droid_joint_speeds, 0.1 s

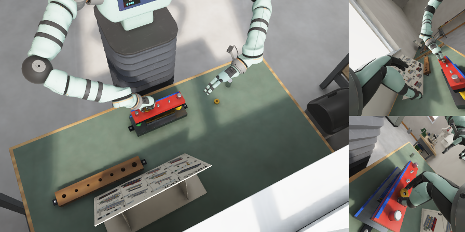R joints 64 57 -91 106 103 -35 -25, 371 -120 125, 0 -2 -100, 8 100 -2, 11, tips 13 23 104, 13 56 105, 6 37 53. L joints 44 61 -54 97 144 -42 -48, 455 125 254, 0 -53 -85, -37 79 -49, 69, tips 13 2 105, 20 -80 105, 5 -81 105. Torso joints 426. Base. Camera 924 -313 1229, -39 23 -89, 44 90 4

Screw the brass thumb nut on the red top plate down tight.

[-1.05, 0.09, 1.09, 0.60, -2.58, -0.86, 3.54, 1.00, 0.000, 0.000, 0.000, 0.000, 0.000, 0.000, 0.000, 0.000, 0.000, 0.00, 0.02, 0.00, 0.03, -0.01, 0.02, 0.01, 0.14, 0.000, 0.000, 0.000, 0.000, 0.000, 0.000, 0.000, 0.000, 0.000, -0.003, 0.000, 0.000, 0.00]
